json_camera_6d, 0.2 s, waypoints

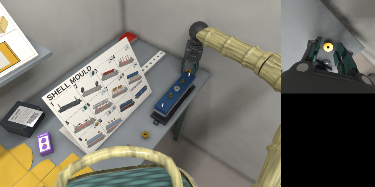R 255 -129 1069, -1 63 77, 97 19 -14, 48. Camera 778, 0 -63 -78
{"arm": {"position": [0.255, -0.129, 1.069], "rotation": [0.236, -0.749, 0.619, 0.972, 0.191, -0.140], "gripper": 0.048}}

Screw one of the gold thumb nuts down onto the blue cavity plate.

{"arm": {"position": [0.255, -0.121, 1.078], "rotation": [0.237, -0.751, 0.617, 0.971, 0.192, -0.140], "gripper": 0.048}}
